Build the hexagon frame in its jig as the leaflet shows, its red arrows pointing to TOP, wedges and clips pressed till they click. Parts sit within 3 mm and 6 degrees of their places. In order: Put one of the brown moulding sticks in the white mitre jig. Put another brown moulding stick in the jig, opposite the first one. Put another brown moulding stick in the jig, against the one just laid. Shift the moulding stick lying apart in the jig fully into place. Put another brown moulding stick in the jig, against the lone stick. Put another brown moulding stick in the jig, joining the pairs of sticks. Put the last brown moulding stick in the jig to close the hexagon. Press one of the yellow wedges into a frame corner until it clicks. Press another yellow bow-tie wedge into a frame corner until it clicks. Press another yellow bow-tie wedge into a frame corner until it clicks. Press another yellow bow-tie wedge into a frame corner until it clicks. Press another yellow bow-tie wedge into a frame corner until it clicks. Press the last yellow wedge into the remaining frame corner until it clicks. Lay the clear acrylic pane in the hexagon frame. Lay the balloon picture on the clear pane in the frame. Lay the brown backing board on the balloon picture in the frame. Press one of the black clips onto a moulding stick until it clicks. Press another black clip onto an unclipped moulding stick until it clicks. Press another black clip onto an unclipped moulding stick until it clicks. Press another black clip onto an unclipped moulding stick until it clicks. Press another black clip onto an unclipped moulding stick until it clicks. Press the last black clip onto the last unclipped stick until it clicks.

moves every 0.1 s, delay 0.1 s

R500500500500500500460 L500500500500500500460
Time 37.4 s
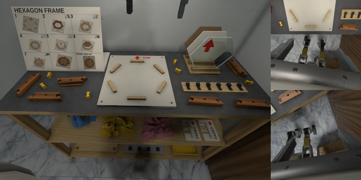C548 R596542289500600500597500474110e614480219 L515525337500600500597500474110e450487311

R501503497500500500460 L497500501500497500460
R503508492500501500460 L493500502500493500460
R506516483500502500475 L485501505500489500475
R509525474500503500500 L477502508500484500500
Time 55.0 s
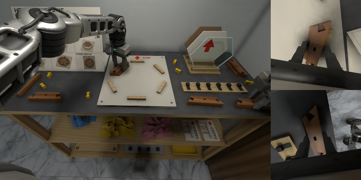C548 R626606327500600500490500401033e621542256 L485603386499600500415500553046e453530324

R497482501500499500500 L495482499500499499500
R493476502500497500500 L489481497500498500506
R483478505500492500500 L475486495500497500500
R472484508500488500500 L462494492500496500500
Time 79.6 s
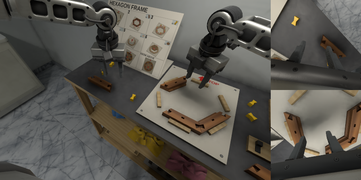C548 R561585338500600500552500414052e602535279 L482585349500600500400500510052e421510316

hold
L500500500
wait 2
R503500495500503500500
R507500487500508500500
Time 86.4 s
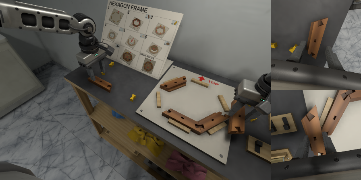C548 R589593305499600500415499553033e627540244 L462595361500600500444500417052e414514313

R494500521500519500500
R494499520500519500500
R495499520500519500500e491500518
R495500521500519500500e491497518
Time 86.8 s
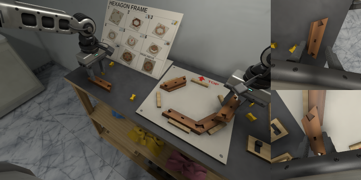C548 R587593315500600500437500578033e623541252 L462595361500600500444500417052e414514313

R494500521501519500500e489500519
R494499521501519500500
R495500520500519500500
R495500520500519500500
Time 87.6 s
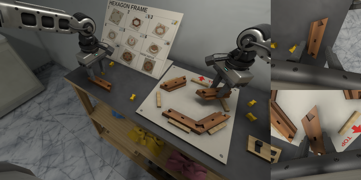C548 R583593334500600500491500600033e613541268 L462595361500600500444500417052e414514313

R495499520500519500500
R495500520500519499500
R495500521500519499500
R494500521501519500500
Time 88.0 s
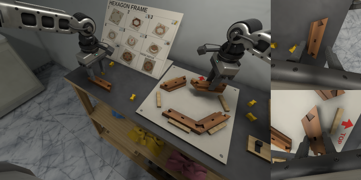C548 R580593343500600500521500598033e606541275 L462595361500600500444500417052e414514313

R495501519501520500500
R496503517500519500500
R497507513500515500500
R498509508501510500500
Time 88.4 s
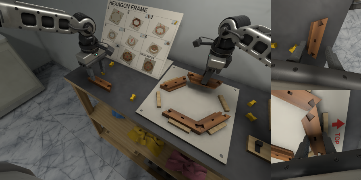C548 R579593350500600500546500589033e597541282 L462595361500600500444500417052e414514313

R499506503501505500500
R499502501500502500500
R499500500
hold
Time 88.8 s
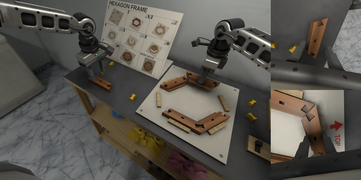C548 R578596353500600501557499582033e595542283 L462595361500600500444500417052e414514313

hold
R501501500
R500502501
R500504500
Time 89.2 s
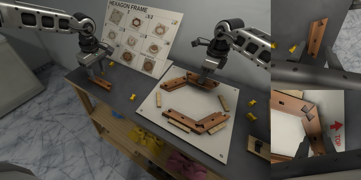C548 R578596353500600500557500582033e595542283 L462595361500600500444500417052e414514313

R500505500
R500506500
R499506500
R499505499
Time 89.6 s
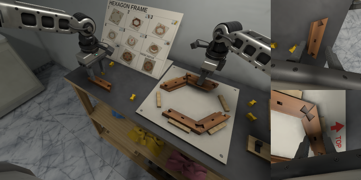C548 R578599353500600500557500582033e594543283 L462595361500600500444500417052e414514313

R500505499
R500505499
R500505500
R500505500
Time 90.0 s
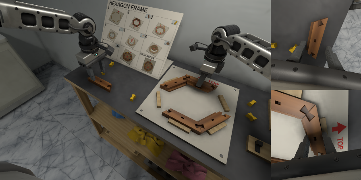C548 R577601353500600500557500582033e594544283 L462595361500600500444500417052e414514313

R500507500
R500506500
hold
hold
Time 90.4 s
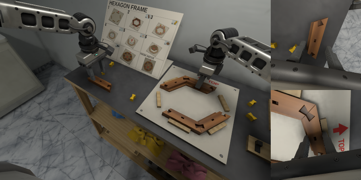C548 R577603353500600500557500582033e594545283 L462595361500600500444500417052e414514313

L500514500e499513502
L501526500e502520505
L500525501
L501516501
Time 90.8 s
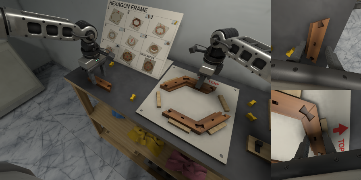C548 R577603353500600500557500582033e594545283 L462600360500600500444500417052e414519314

L500511500
L500507500
hold
L500501500500500501500
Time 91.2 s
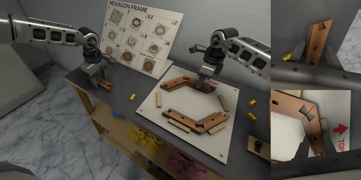C548 R577603353500600500557500582033e594545283 L463606361500600500444500417052e415521315

R500501500500500500513 L500500500500500501460
L500500500500500500460
L500500500500500500460
L500500500500500500490
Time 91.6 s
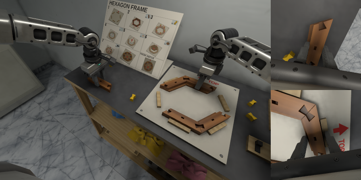C548 R577603353500600500557500582046e594545283 L462606361500600500444500417033e415521315

R500499500 L500499500500500500490
R500495500 L500496500500500500490
R500488500 L501492500
R502478497500498500500 L503485499500502500500
R505472491500496500506 L507479497500504500500
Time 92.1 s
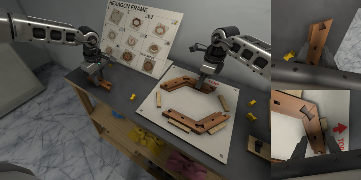C548 R577601353500600500557500582046e595544283 L463604361499600500444500417033e415520315

R511474479500492500500 L517478494500509500500
R517482466500487500500 L528482490500514500500
R522491458500485500500 L538489486500517500500
R524497454500485500500 L545495483500518500500
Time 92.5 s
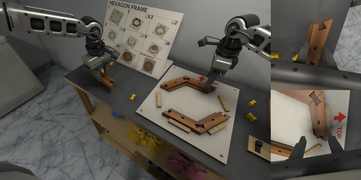C548 R582590344500600501547499588052e606540276 L470596358500600500433500426033e417517315

R525500453499485500500 L547499483499518500500
R527501453499485500500 L548500483499518500500e533497511
R528501453499485500500 L548500483500518499500e533497509
R528501453499484501500 L548500482500518499500
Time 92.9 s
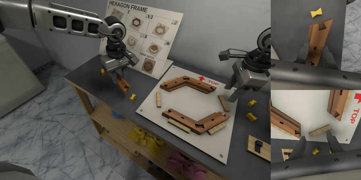C548 R593590324501600501525499597052e621541257 L490595350499600500415499447033e430516320

R529501455499484501500 L547500482500518500500
R530500456499485500500 L547500483500518500500
R531500456499485500500 L548499483500518499500
R532500457500485500500 L547500483500518499500
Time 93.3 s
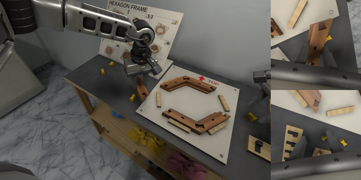C548 R605589304500600501502499600052e629538235 L511594342499600500404499472033e446516323

R534501459500485500500 L544500484501518500500
R535500461499485500500 L539500486500517500500
R537500462499485500500 L528503490500514499500
R539500464500485500500 L517505494500509499500
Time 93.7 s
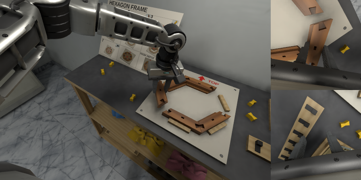C548 R620590285500600501479499598052e631531214 L530594335499600500400499499033e463519322

R541500467500485500500 L507503497500505500500
R544500470500485500500
R546500475499485499500
R549500480499484499500
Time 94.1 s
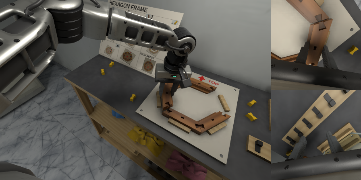C548 R638590270499600501457499590052e628525199 L535596333500600500400500509033e467520321

R551500487500484500500
R552500493500485500500
R552500502500485499500
R551501510500485499500
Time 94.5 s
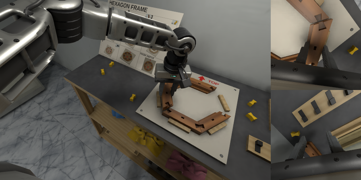C548 R657589264499600500440499580052e628525199 L535596333500600500400500509033e467520321

R547504517500485499500
R542508520500485499500e505516549
R530511518500488499500e502509544
R519511514500491499500e499507534
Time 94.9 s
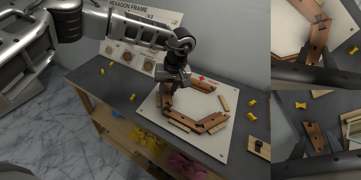C548 R681592269499600500422499562052e631532217 L535596333500600500400500509033e467520321

R509508508500495499500
hold
hold
hold
